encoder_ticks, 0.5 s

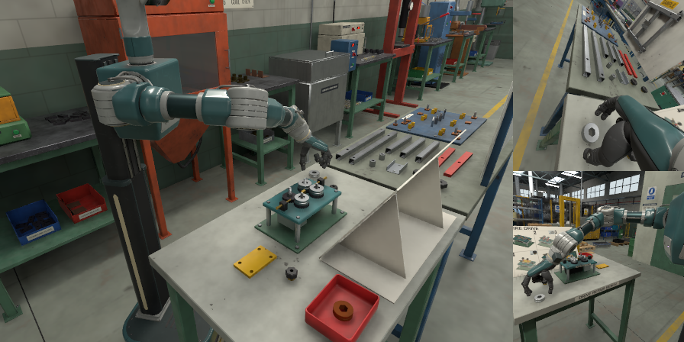R joints 91 2 -112 83 56 -50 71, 558 193 42, -1 1 -100, 88 48 -1, 63, tips 15 8 125, 24 85 126, 6 85 125, -10 40 66, -21 40 59. Torso joints 718. Base. Camera 584 -860 566, -20 86 -46, 98 21 -3
3079,2076,777,2994,2689,1483,2857,63,15,8,125,24,85,126,6,85,125,-10,40,66,-21,40,59,718,0,0,2048

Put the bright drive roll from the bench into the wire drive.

3062,2071,773,2974,2678,1491,2857,53,15,13,125,24,80,126,6,80,125,-10,40,66,-21,40,59,718,0,0,2048
